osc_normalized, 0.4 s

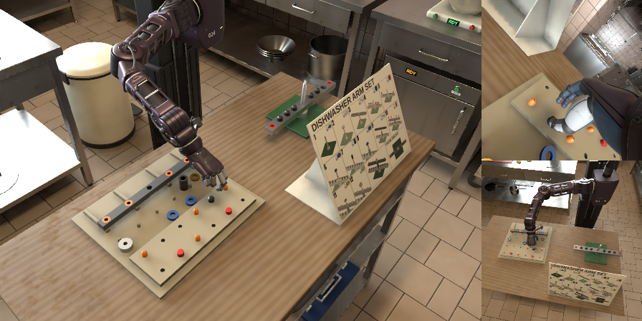R 472 -560 76, 4 1 -100, 100 -5 4, 28, tips 13 19 104, 20 60 105, 5 60 105, -8 34 56, -18 33 50. Base. Camera 938 -1228 913, -36 64 -68, 86 51 1

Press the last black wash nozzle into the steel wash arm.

[-0.005, -0.068, -0.226, 0.000, 0.005, 0.001, 0.30, 0.000, 0.000, 0.000, 0.000, 0.000, 0.000, 0.000, 0.000, 0.000, 0.000, 0.000, 0.000, 0.000, 0.000, 0.000, 0.000, 0.000, 0.000]
